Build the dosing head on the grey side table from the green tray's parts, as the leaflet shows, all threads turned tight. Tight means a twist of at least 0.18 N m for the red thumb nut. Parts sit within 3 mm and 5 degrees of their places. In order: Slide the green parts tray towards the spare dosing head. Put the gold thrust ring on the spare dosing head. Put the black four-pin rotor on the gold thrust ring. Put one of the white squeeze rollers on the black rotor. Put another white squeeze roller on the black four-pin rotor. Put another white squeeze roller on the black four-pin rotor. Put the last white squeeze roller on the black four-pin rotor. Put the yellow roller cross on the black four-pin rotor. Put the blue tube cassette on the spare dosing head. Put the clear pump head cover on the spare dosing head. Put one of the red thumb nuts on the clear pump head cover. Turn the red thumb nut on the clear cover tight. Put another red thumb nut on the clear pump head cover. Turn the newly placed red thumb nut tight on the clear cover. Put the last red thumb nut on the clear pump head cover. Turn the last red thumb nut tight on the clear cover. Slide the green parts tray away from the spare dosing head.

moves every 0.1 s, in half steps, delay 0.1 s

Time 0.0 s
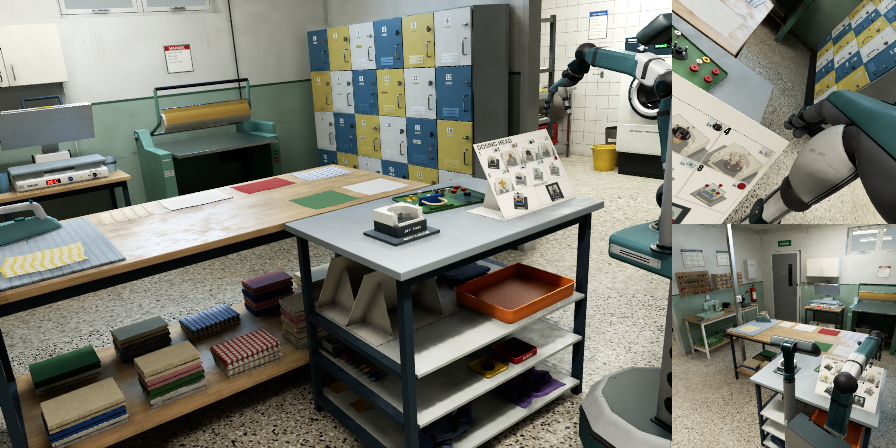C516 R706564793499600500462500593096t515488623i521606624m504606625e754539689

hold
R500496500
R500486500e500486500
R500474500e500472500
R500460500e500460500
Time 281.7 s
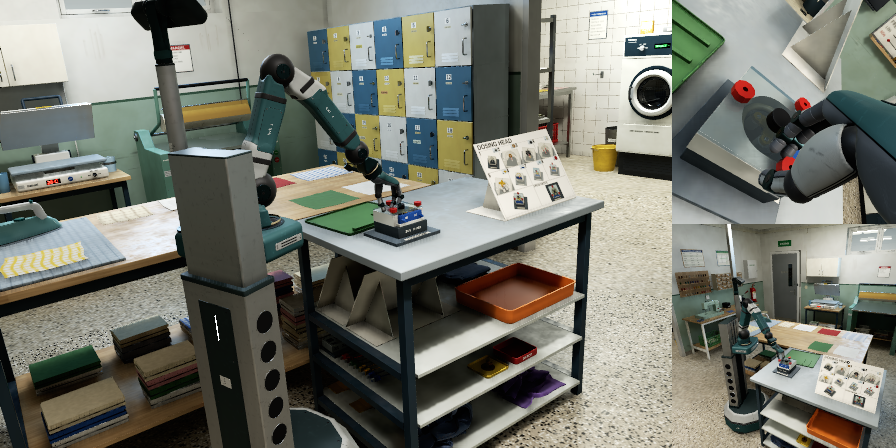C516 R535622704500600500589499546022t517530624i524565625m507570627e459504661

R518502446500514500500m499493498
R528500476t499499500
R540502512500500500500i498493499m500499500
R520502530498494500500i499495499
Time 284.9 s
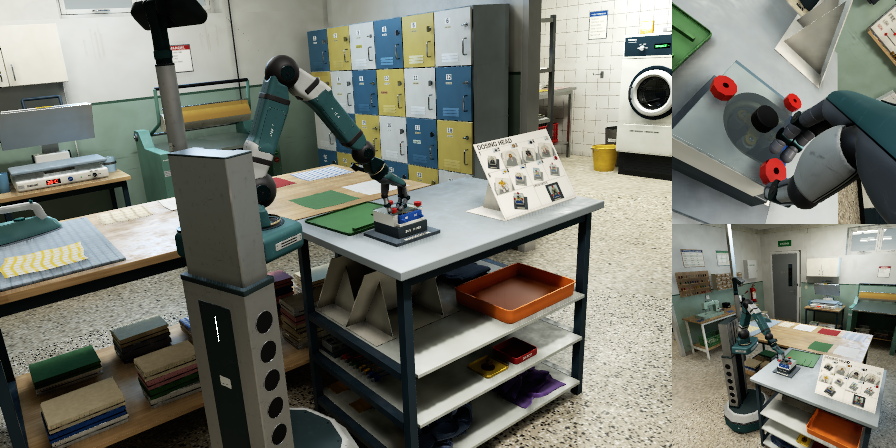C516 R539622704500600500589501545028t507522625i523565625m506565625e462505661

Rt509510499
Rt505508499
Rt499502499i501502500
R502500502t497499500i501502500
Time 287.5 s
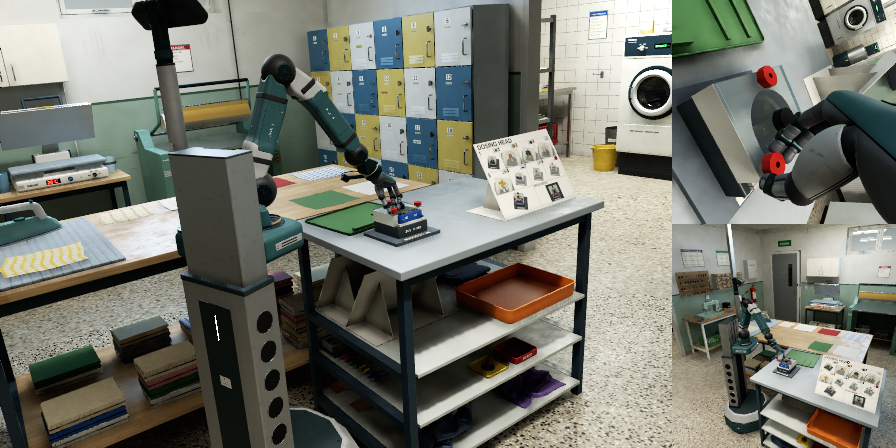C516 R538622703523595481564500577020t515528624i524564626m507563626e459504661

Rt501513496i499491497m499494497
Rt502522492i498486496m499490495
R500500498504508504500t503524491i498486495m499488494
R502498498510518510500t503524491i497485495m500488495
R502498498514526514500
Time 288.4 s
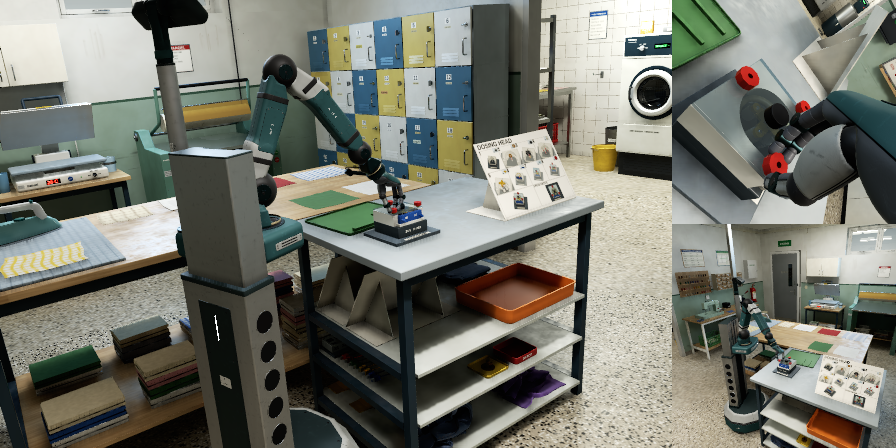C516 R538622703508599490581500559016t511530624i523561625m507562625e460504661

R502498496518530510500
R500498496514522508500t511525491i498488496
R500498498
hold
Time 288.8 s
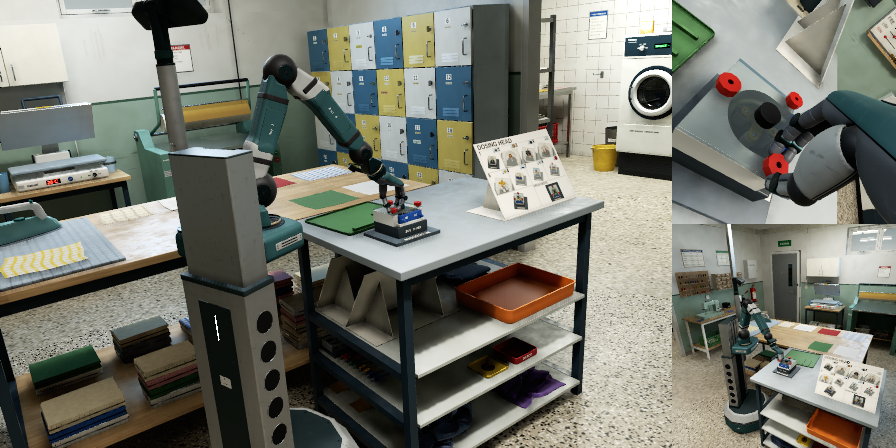C516 R538622703500600500590500544016t510530624i523561625m507562625e460504661

hold
R500498498508512504500
R500498498514522506500t513525491i498487495
R500500498518526506500
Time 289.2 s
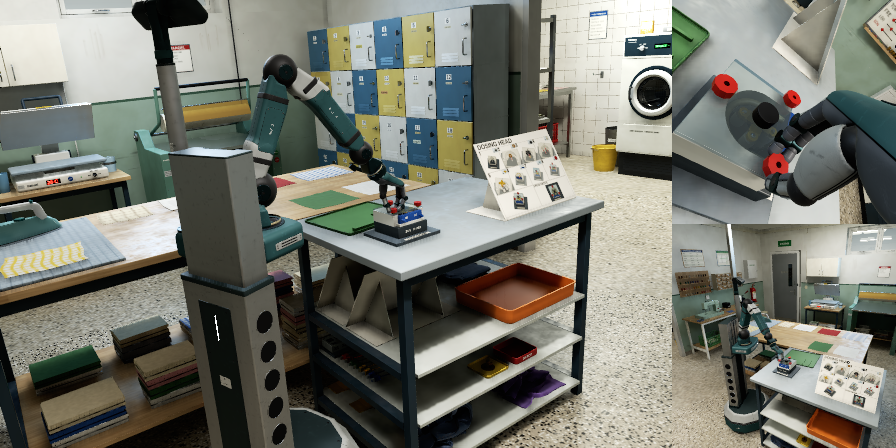C516 R538622703499600503592500540016t510530624i524561625m507562625e460504660

R500500498518526506500
R500500498518528506500
R500500498520528506500t514525490m498486494
R500500498520528504500
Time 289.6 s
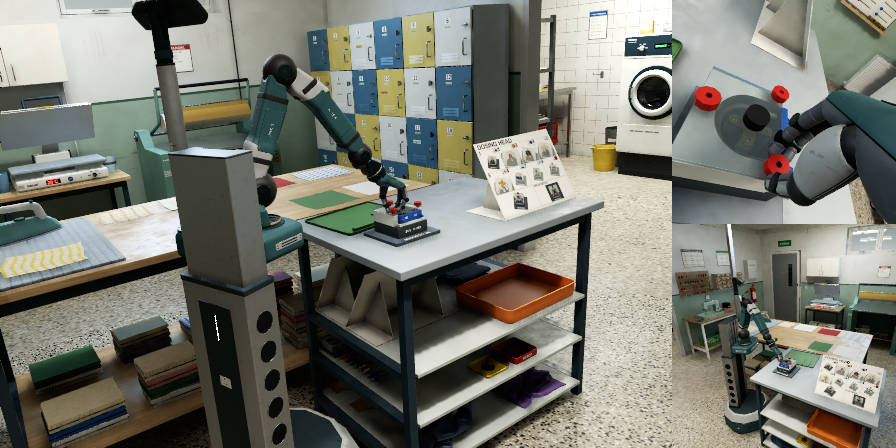C516 R538622703496599516598500522016t513530624i524559625m507563625e460504660

R500500496520526502500
R500500496514516502500t507524491i498490496
hold
hold
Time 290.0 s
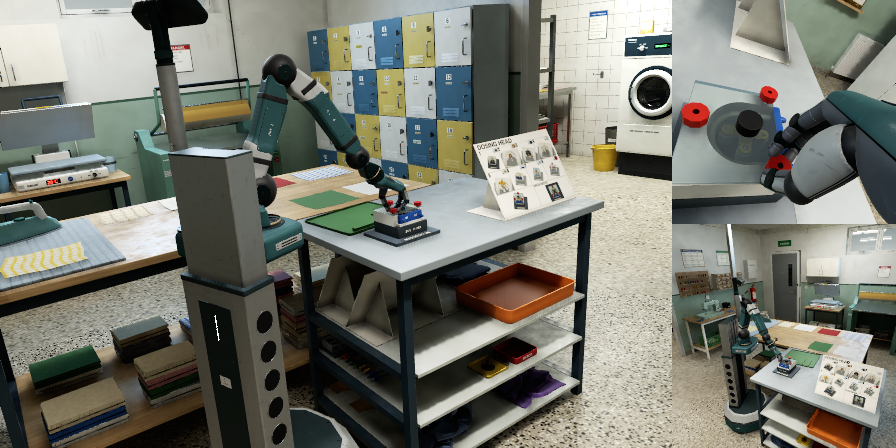C516 R538622703498596527600500508015t517531624i524558625m505563625e460504660

Rt505518494i498493497m500489496
Rt502506498i499497499m500496499
Rt500499500i500501500m500501500
Rt500497500i500503500m500503500
Rt501496500i500505500m500505500
Rt500494500i500509500m500506500
Rt499496500i500508500m501504500
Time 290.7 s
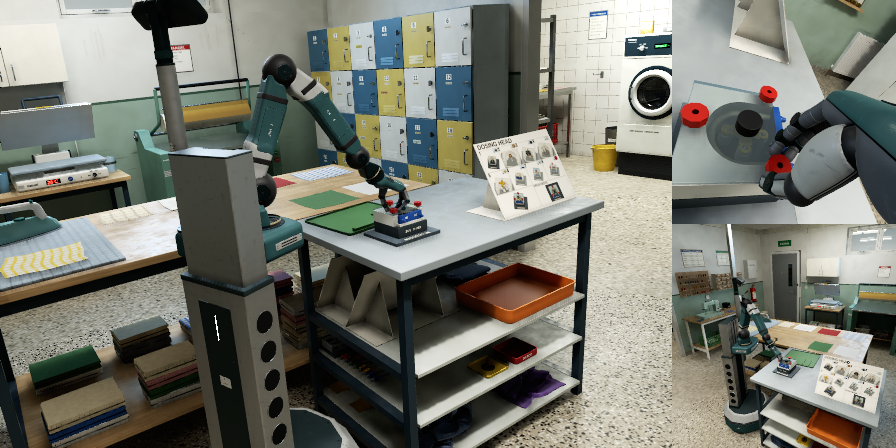C516 R538622703498596527600500508022t516528624i523562625m505566625e460504660

R500500500500500500500m501501500
Ri500501500
R500500502494492500500
R500498502486482498500
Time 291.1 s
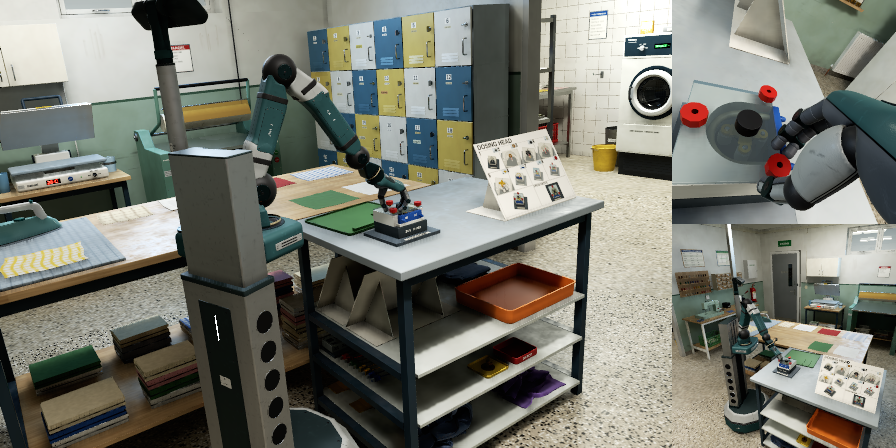C516 R538622703498596527600500508031t516524624i523570625m506570625e460504660

R500498502482476496500
R500498502480472496500
R500500504478470496500
R498500504478468494500
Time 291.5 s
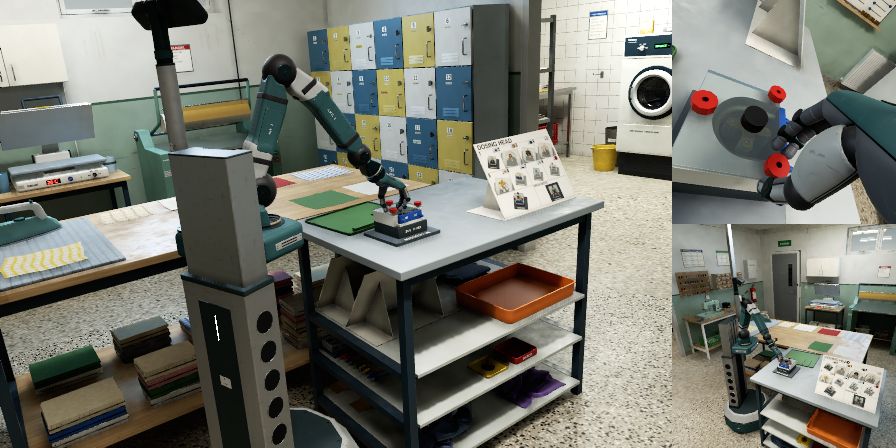C516 R538622703497599515597500523031t516524624i523569625m506570625e460504660

R498500502480470492500
R498498502480470492500
R498500504480470490500
R498500504482468488500
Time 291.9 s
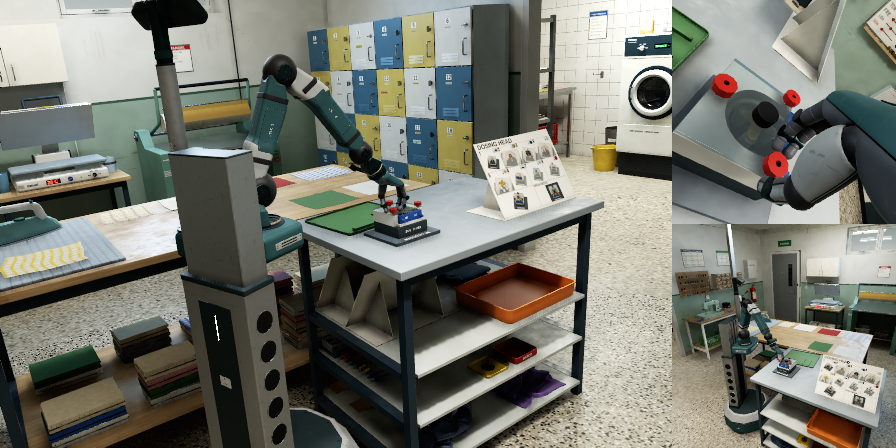C516 R538622702500600500590500544031t516524624i523569625m506570625e460504660

R496500502482470488500
R496500502482470488500
R498502502484470486500
R498502502484472486500
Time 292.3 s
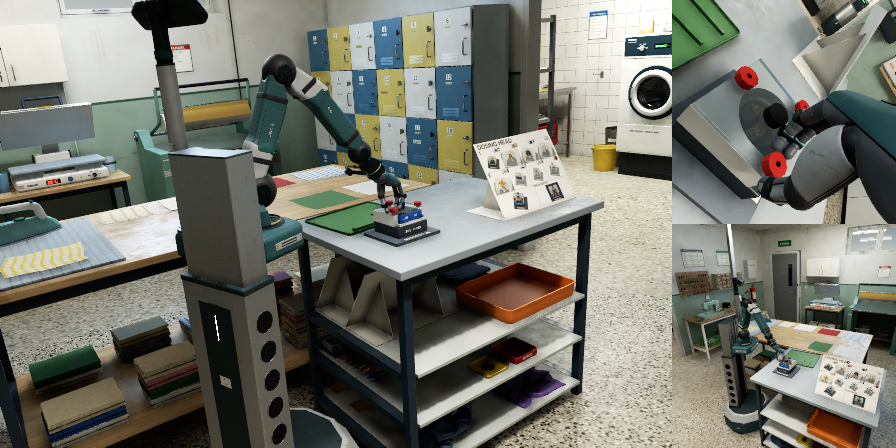C516 R537622702510599488578500563031t516524624i523569625m506570625e459504661

R498500500486476488500
R498500500490482490500
R498500500494490494500
hold
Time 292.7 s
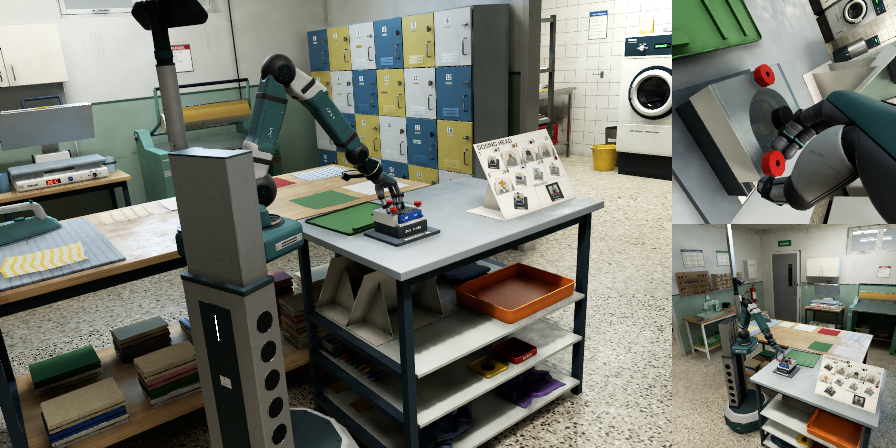C516 R538622702522596481566500576031t516524624i523569625m506570625e459504661

hold
Rt500503500i500496500m500496500
hold
Rt499503500i500496500m500496500
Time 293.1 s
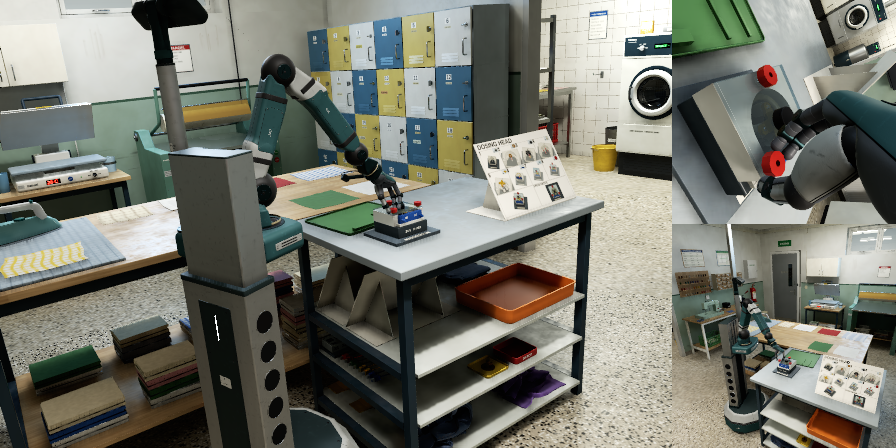C516 R537622702523595480564500577027t516525624i523567625m506568625e459504661

Rt499503500i500496500m500496500
Ri500501500m500496500
Rt500503501m500501500
Rt500503501m500501500
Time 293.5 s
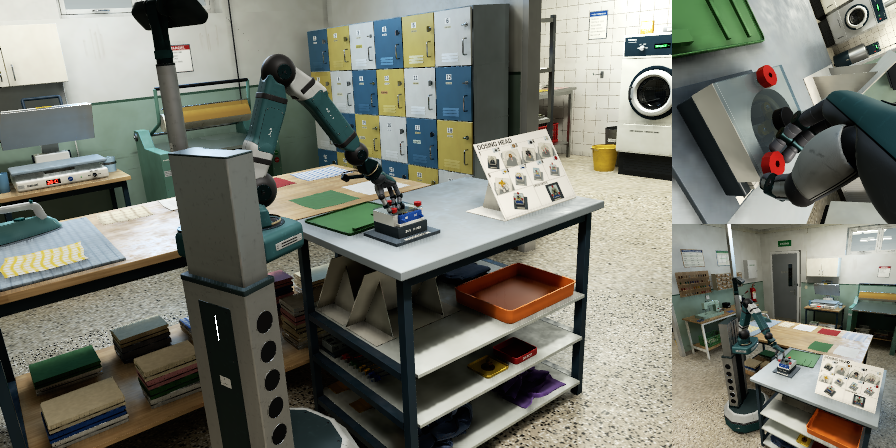C516 R538622702523595480564500577022t515528624i524566625m506565625e459504661

Rt500504500
Rt500501500
Rt501509497i500496499m500495498
Rt502519494i499491498m499490497
Rt503525491i499488497m499487495
R500500502502502500500t502524491
R502500502506512506500t502525491i498489497m500488495
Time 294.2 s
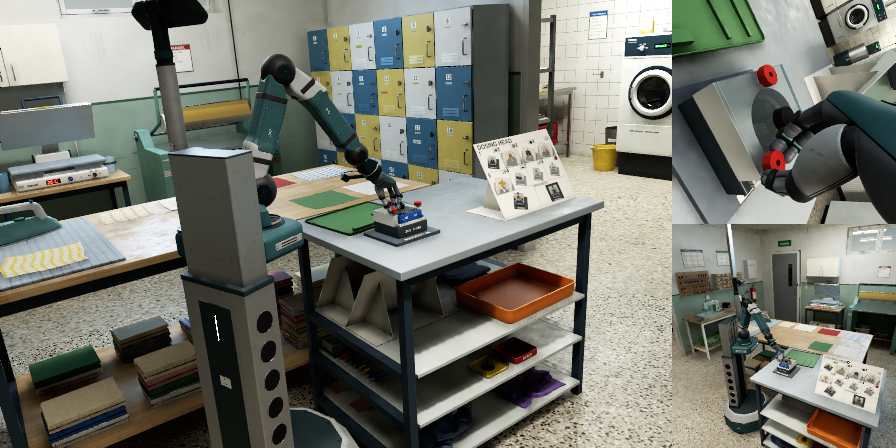C516 R537622702523595480564501577017t515532624i524564625m506564625e459504661

R502500500512522512500
R504500500516528514500
R504498500516530514500
R504498500516530514500
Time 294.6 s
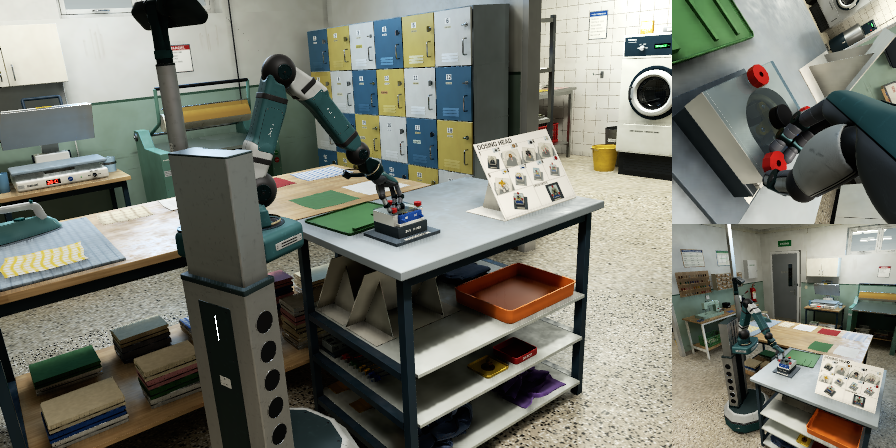C516 R537622702514598485574500568016t513532624i524563625m506564625e459504661

R504500500516530512500t507525490
R504500498518530510500
R504500498516528508500
R502500498510518506500t511525490
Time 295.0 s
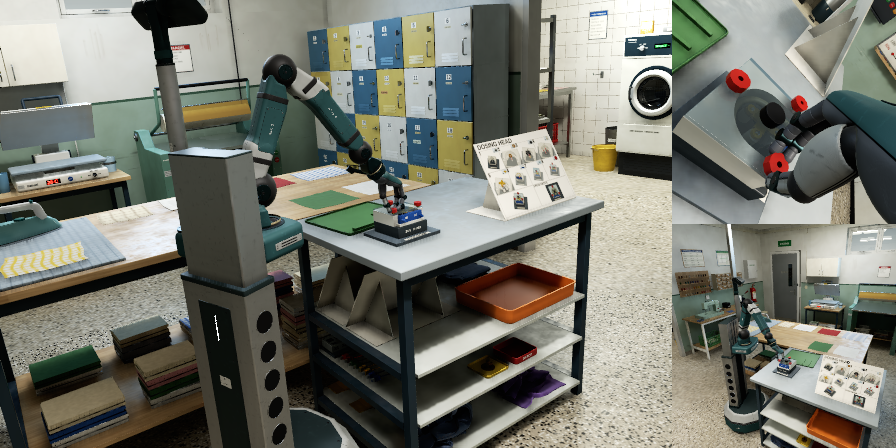C516 R537622703503600496586500551016t510532624i523562625m506564625e460504661

hold
hold
R502500500506510502500t513525490
R502500498514522506500
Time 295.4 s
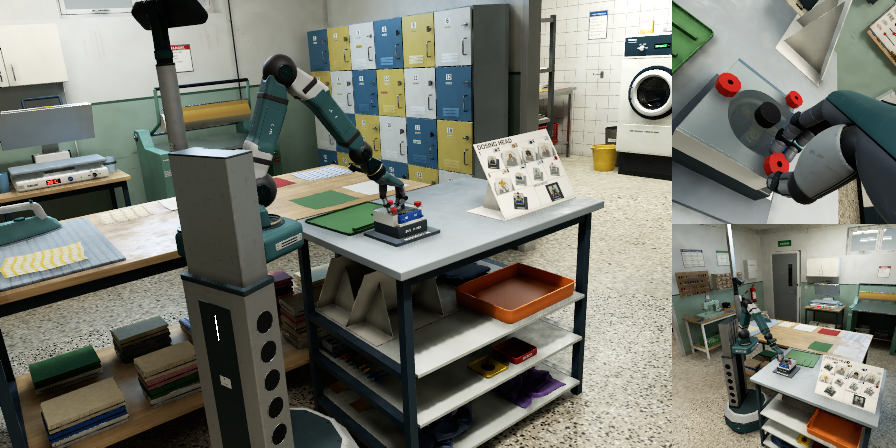C516 R537622703500600500590500544016t509532623i524562625m506564625e460504661

R502500498518528506500
R502500498518528506500t515525490
R502500498518526506500
R502500500520526504500
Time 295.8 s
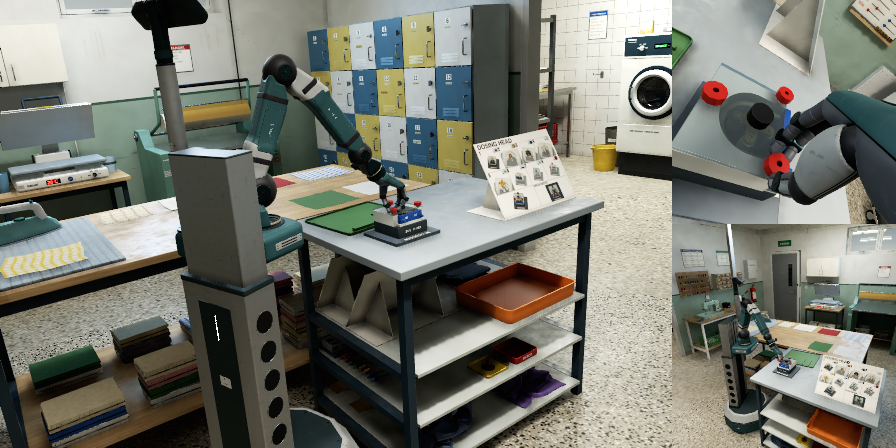C516 R537622703497599511596500529015t508533623i524562625m507564625e460504660

R502500500520528504500t517525491m499487495
R502500498520526504500t518525490
R502500500512516502500
R502500502506508500500t520526490i498491496
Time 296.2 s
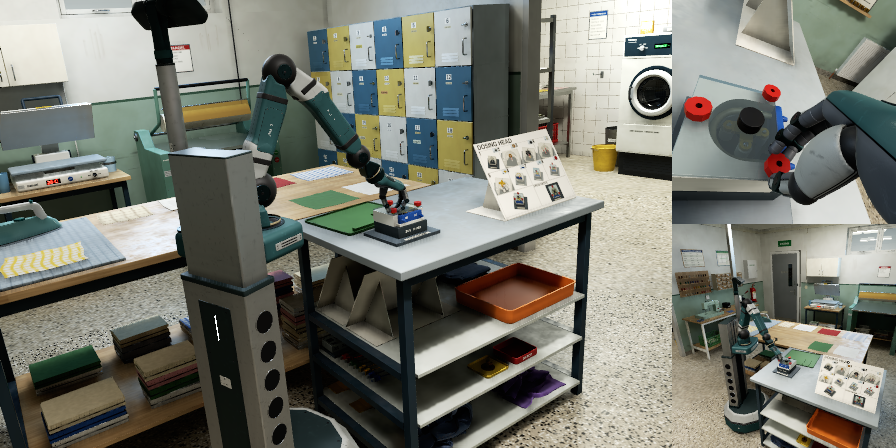C516 R537622702497597525599500511015t507533623i523562625m507564625e460504660

hold
hold
R500500502500500500500
hold
hold
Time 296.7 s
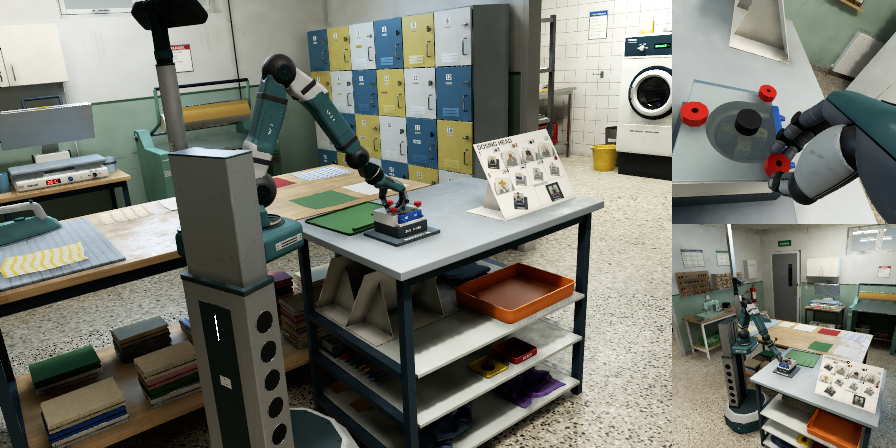C516 R537622702498596527600500508016t508533623i523562624m507565625e460504659

hold
Rt514522492i499491497m499488495
Rt508509498i499496499m499495498
Rt500499500i500501500m500501500
Rt501497500i500503500m500503500
Rt502495500i500505500m500504500
Rt505493501i500506500m500505500
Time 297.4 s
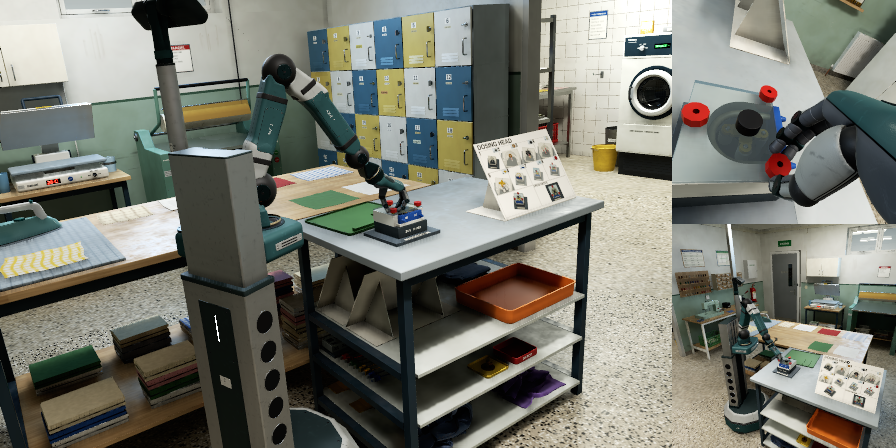C516 R537622703498596527600500508021t506530623i523565625m507567625e460504660

Rt508493501i500503500m500503500
Rt506496501m500500501
Rt504499501i500500501
R500486500m500499500
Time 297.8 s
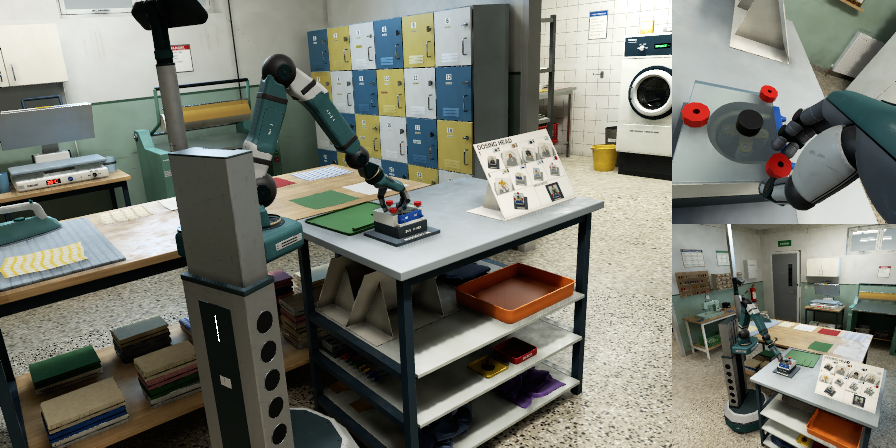C516 R537622703498596527600500508031t514523624i523569625m506570625e460504660

R500470502
R490462520500492496500
R476464544500484494500
R458486566500476490500
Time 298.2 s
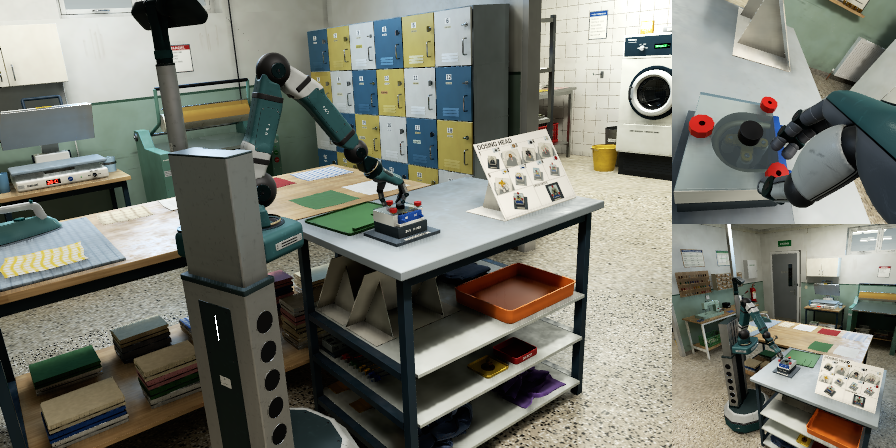C516 R536616705499596527599498511030t515524625i523569626m506570625e456502658

R445512582502470488500
R433530588502468486500
R429536588504466486500
R423536587504466486500
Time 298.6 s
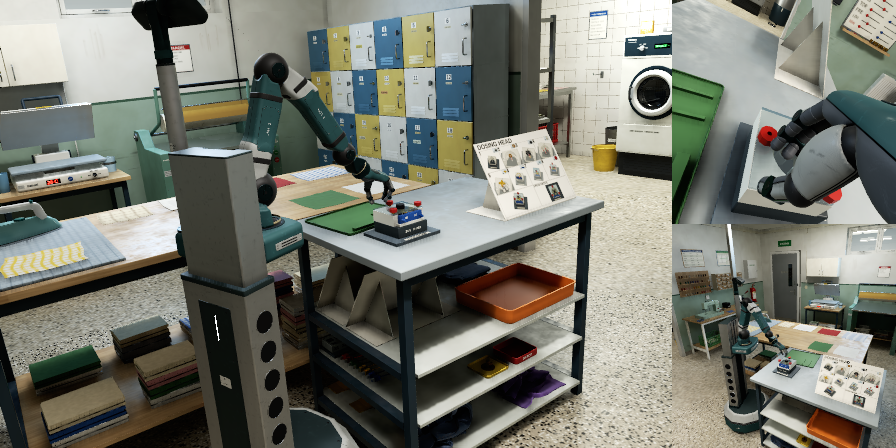C516 R525618721501596528594490532030t515524625i523569626m506570625e454502661

R417536583504466488500
R413536579506466488500
R410538575506466486500
R408536569508466486500
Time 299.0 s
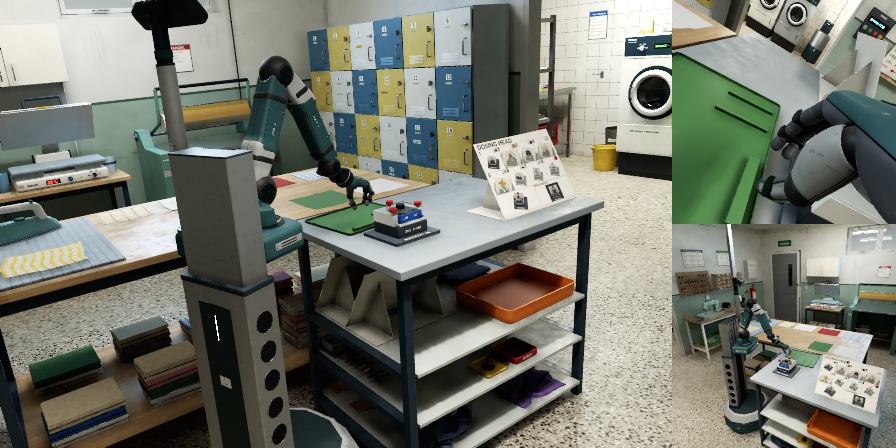C516 R509626737503595531583480553030t515524625i523569626m506570625e456505670

R406536563508468488500
R408534557506470490500
R412532549506472490500
R418530541506474492500
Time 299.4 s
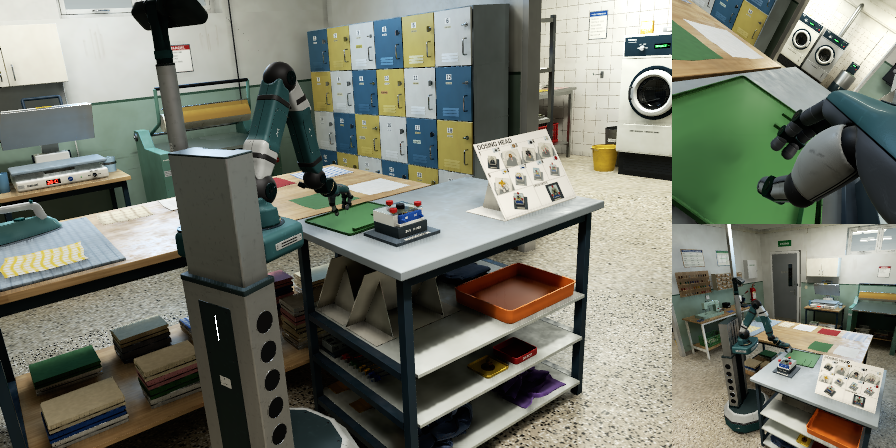C516 R491633749504593536567471569030t515524625i523569626m506570625e457509681

R424528533506476492500
R434526526506480494500
R444524522506484494500
R456526518506486496500
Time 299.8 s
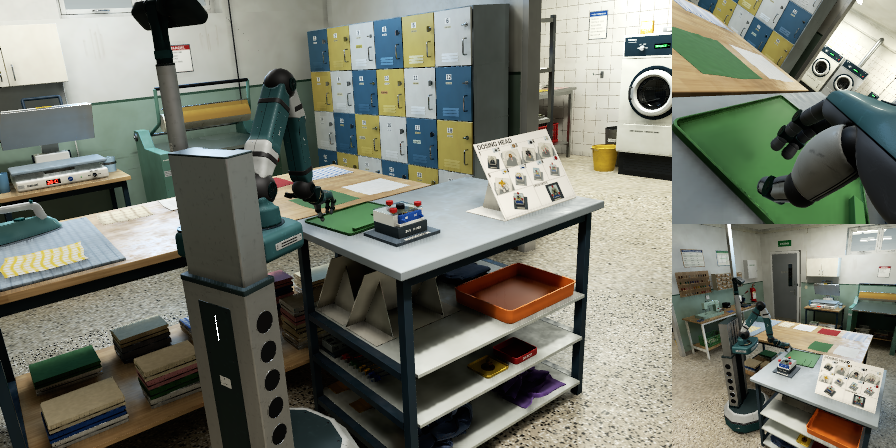C516 R477638755504592540553464577030t515524625i523569626m506570625e456514692

R466526512504490498500
R478526506502494500500
R490522502
R496514502
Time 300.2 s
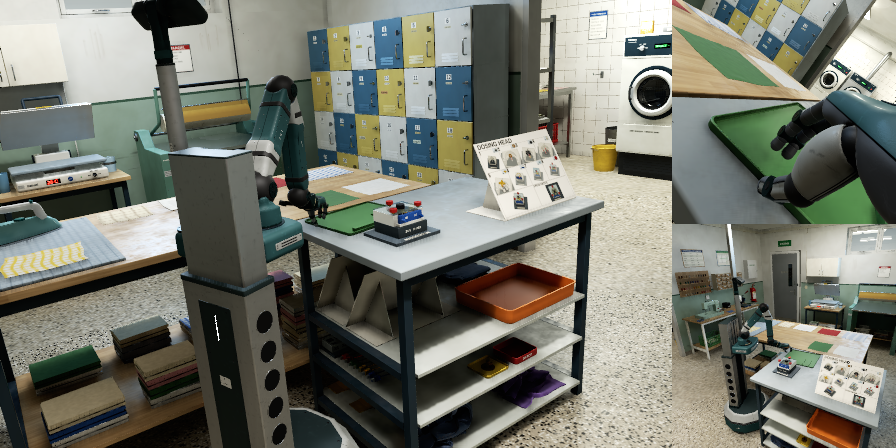C516 R471643757503591542548462579030t515524625i523569626m506570625e455519699

hold
hold
R500500498
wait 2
R506500504500500498500
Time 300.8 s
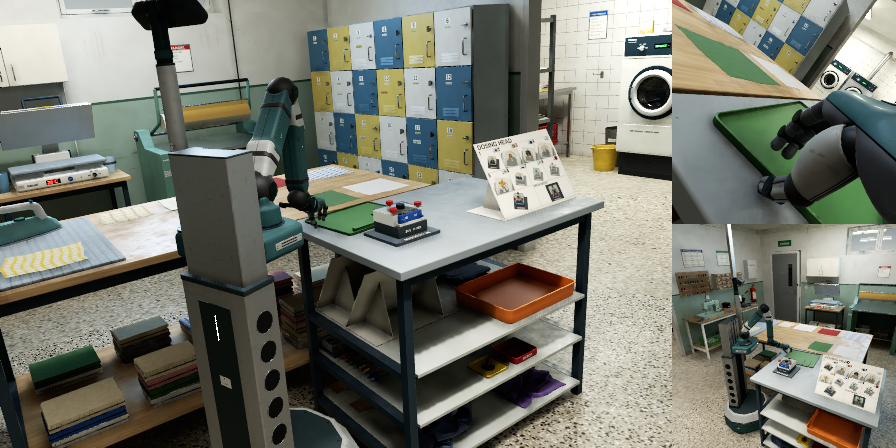C516 R471645757503591542548462579030t515524625i523569626m506570625e456521701

R512500508502502498500
R520500510504504498500
R524498512504504498500
R528498518506504496500
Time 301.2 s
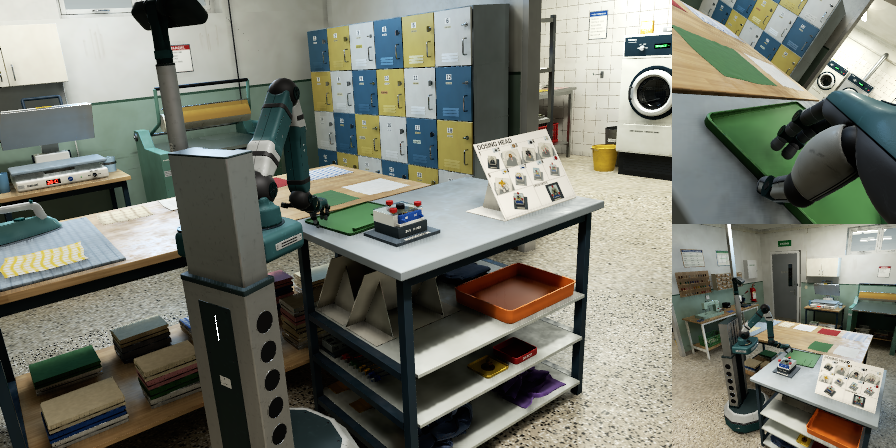C516 R474645758504590544549460578031t516523625i523569626m506570625e457522702

R534500522506504496500
R540500524508506496500t499502499
R542500526508506496500
R548498530510506494500t499502499
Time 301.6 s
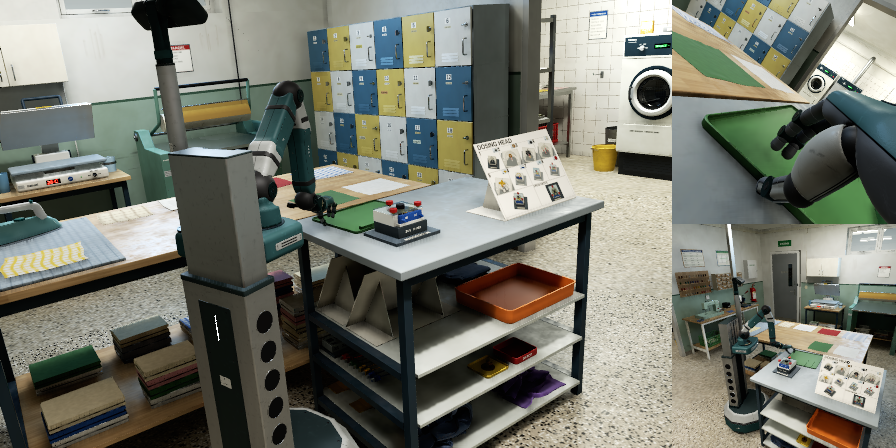C516 R481644763508588548550455574031t516523625i523569626m506570625e459524703

R552498532510506494500
R556498532510508494500t499502500
R558500534510508494500
R558500536510506492500t499502500
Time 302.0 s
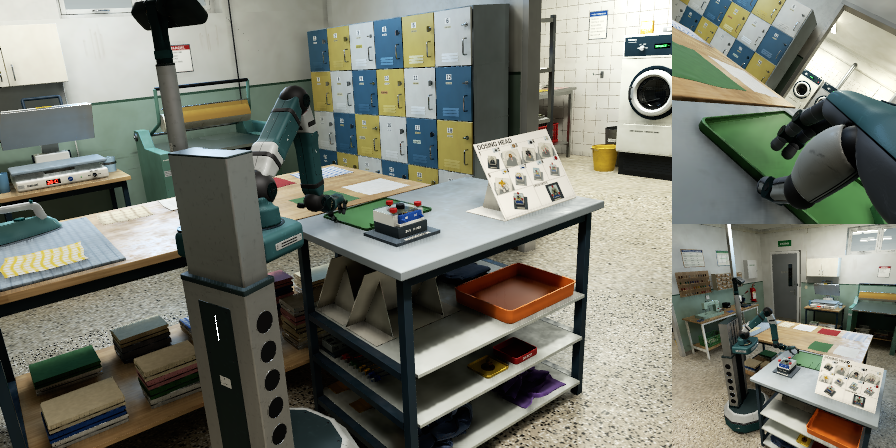C516 R492644770514584553552448568031t515523624i523569626m506570625e464528705

R560498536510506492500
R560498536510506492500t499502500
R558498536508506494500
R556500534506506496500
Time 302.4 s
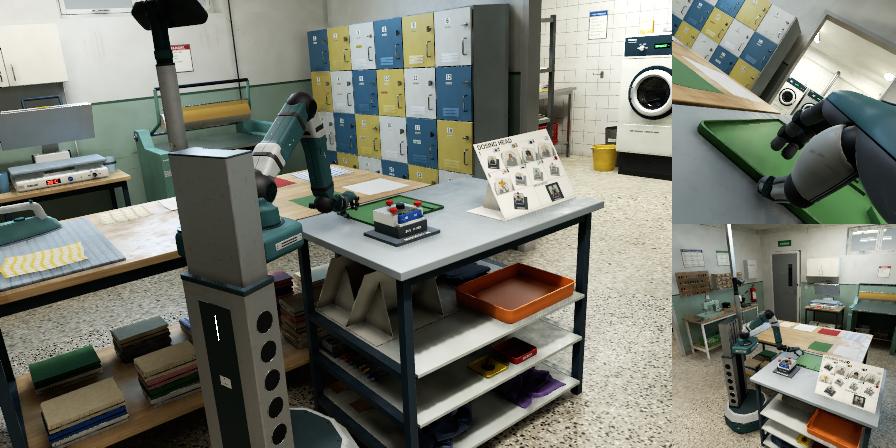C516 R504644778521579557552441562030t515524625i523569626m506570625e469533708

R554500534504506496500t500502499
R550500530
R544500526504504498500
R536498522504504498500
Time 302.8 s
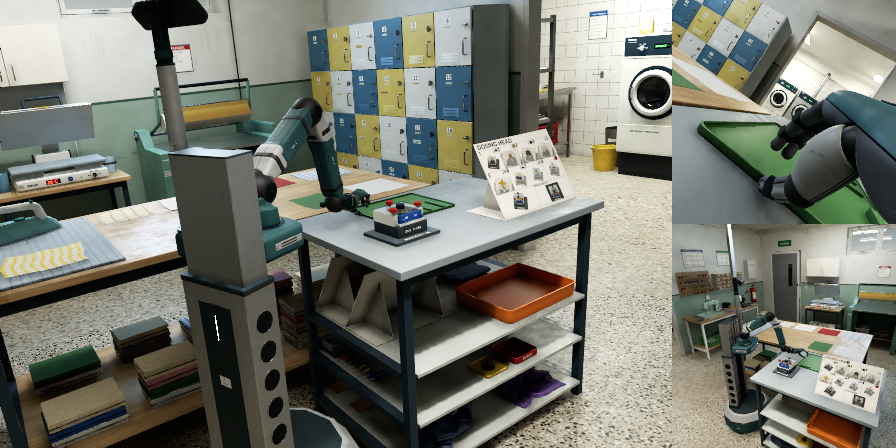C516 R514644785524577559553439559029t515525624i523569626m506570625e473538709

R530498520t500501500
R526498516502502498500
R520500512
R512500506t500501500
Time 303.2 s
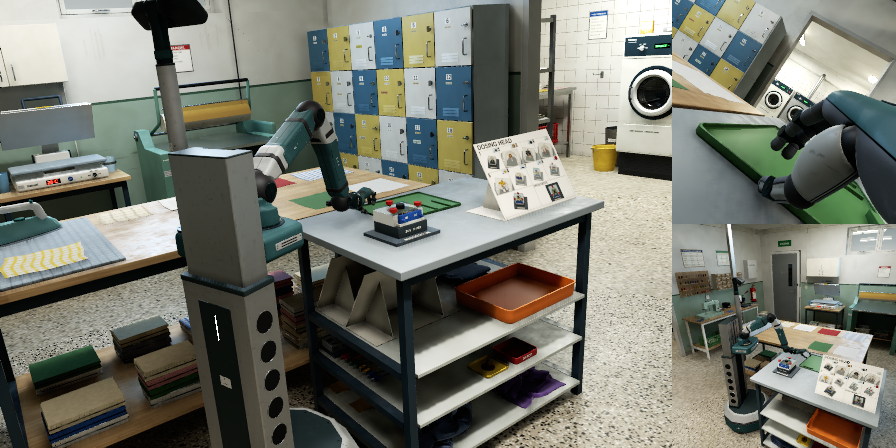C516 R520643789526576560553437557030t515524624i523569626m506570625e475541710

hold
hold
hold
R506500502
R514500506500502498500
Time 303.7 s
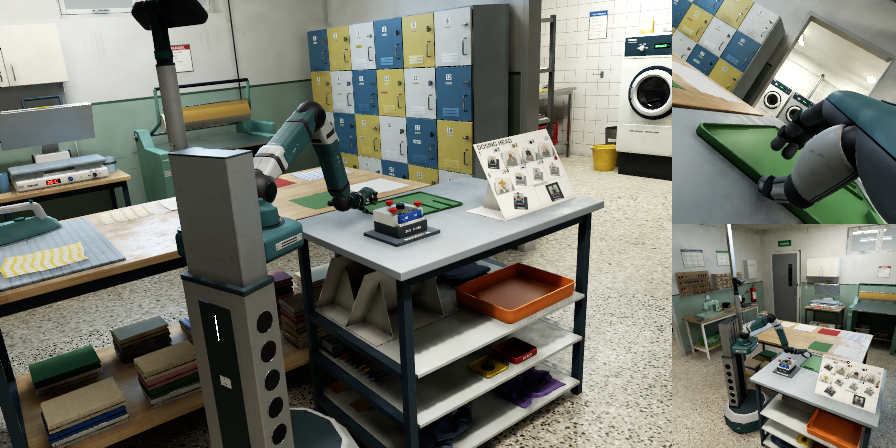C516 R521643790527576560553437556030t515525624i523569626m506570625e476541710

R520500508502502498500t500500501
R524500510t499500500
R528500514502502498500
R534502516502502498500
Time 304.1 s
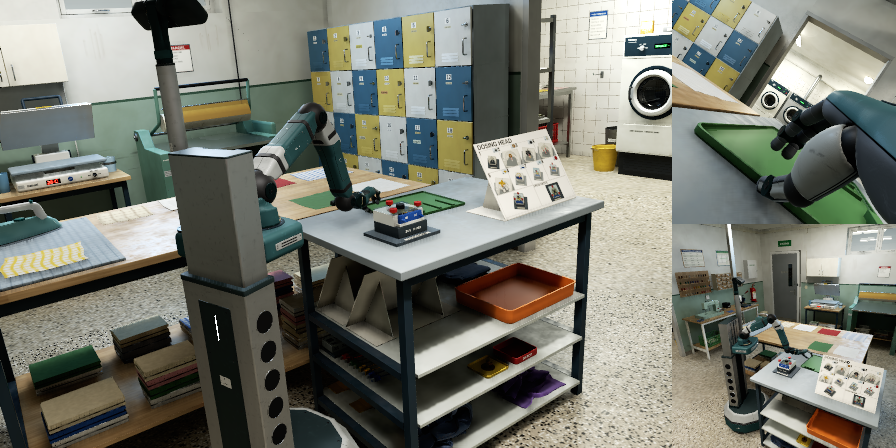C516 R525643791528575560553436555030t516524625i523569626m506570625e477543710

R538502518502504498500
R542500520502504498500
R546498522504504496500
R550500522504504496500t499501500
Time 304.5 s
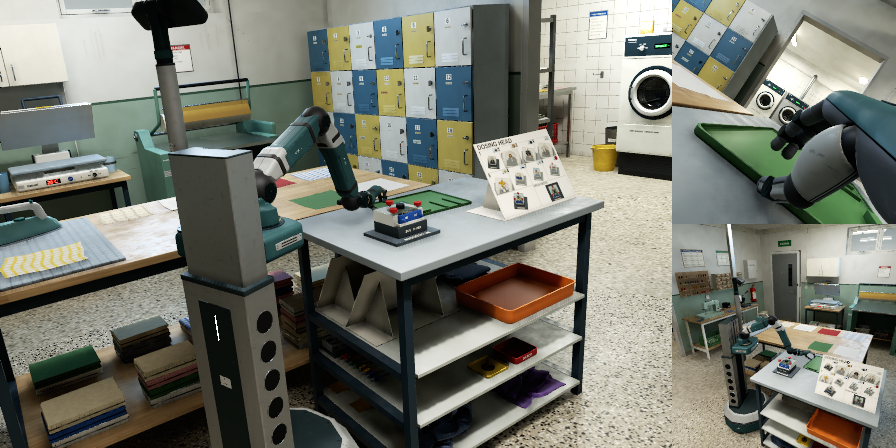C516 R532643795530574560554435553030t515524624i523569626m506570625e479547711

R550500522502504498500
R546500520502504498500
R544498520504504496500t499501500
R540500520
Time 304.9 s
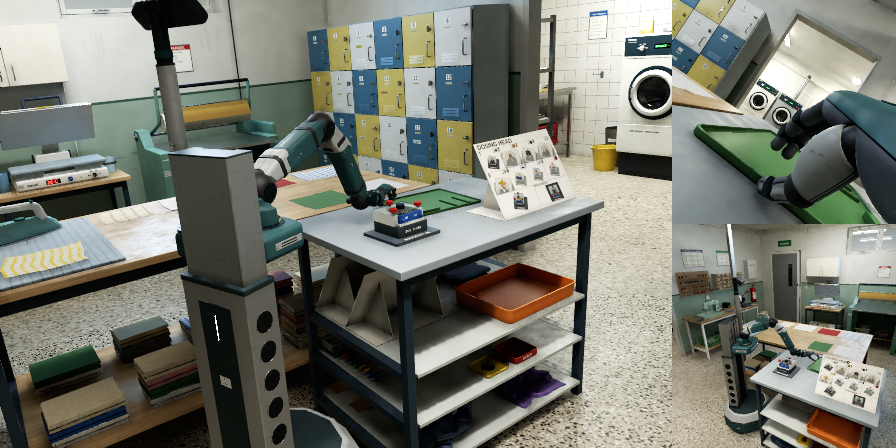C516 R542643800533572561554433551031t515524624i523569626m506570625e483552712

R536500518502502498500
R532498514502502498500
R530500512502502498500
R528500510502502498500t499502500
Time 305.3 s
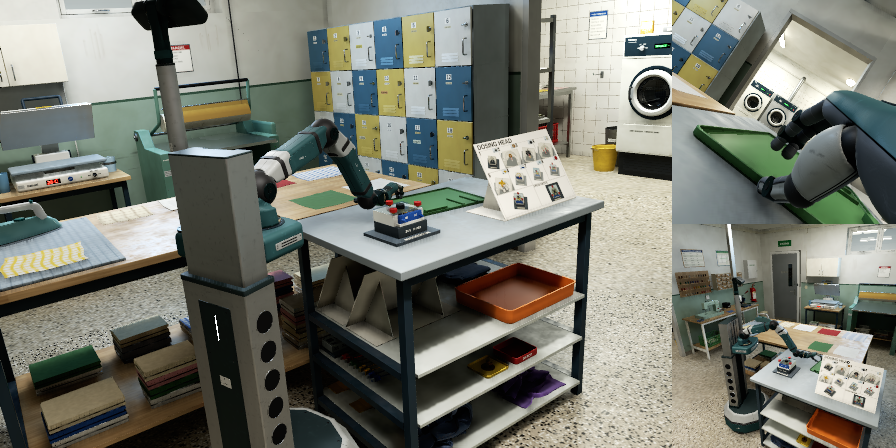C516 R550643804536570561554431548031t515524625i523569626m506570625e485557712

R524500510
R520500508
R516500508502500498500
R510500504
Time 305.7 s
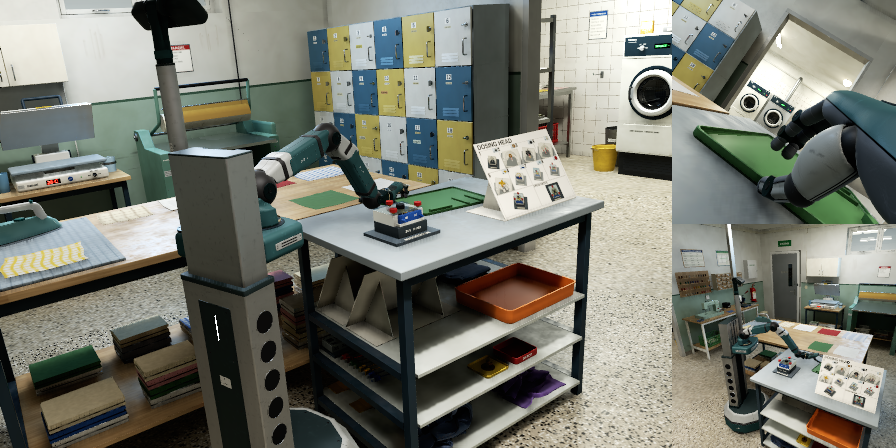C516 R555643806537570561554430547030t515524625i523569626m506570625e487561712

R506500502
R502500500500500500500t500501499
hold
hold
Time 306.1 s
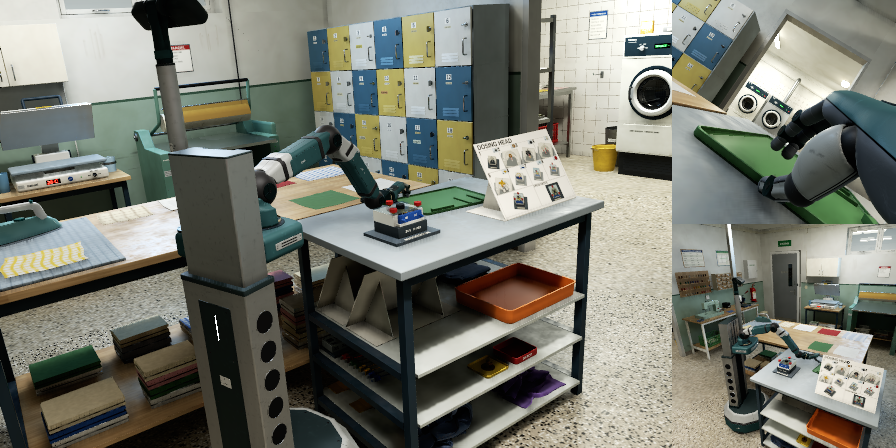C516 R556643807538569562553429546029t515525624i523569626m506570625e487562713

R490486496t500494500i501506500m500505500
R478470492498498502500t500483500i501517499m500516500
R466456486496498504500
R456446484496496504500i500510500
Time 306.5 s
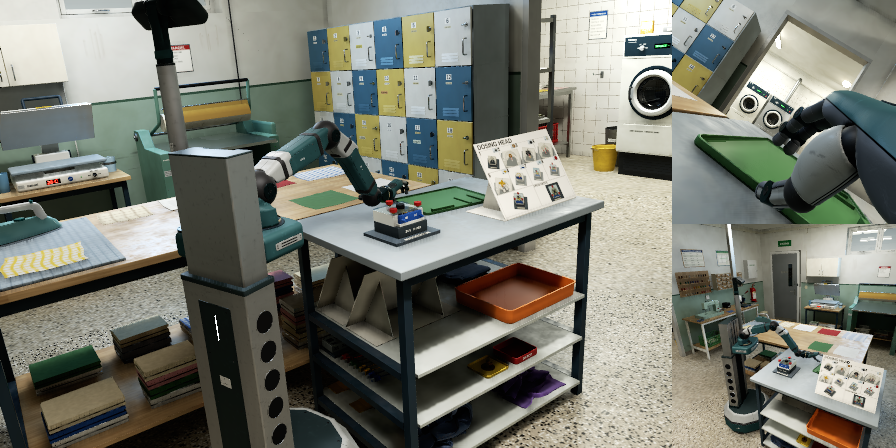C516 R553639805537570562554430547049t515515624i524580625m507580625e486558712

R446436480494496506500
R438428476494494506500
R434424474492494506500
R434424474492494508500
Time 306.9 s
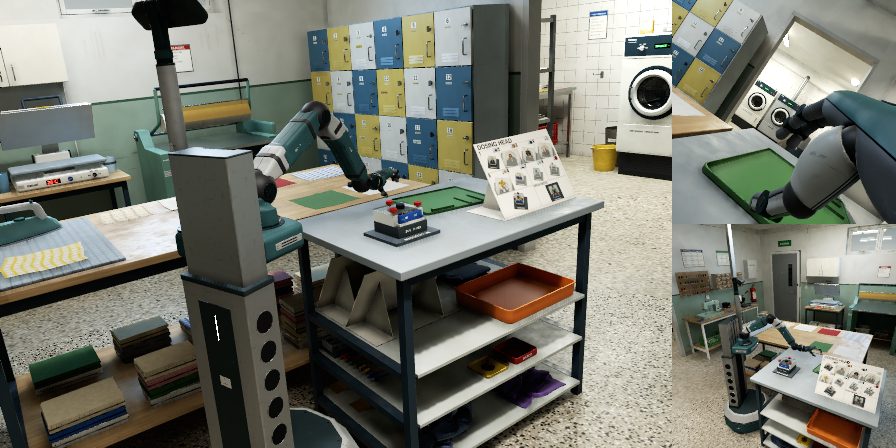C516 R542626801532573560554434552062t515508624i524586626m507586625e480542707

R438426474492494508500
R442432476492496508500
R450440480494496506500
R460450482494496504500
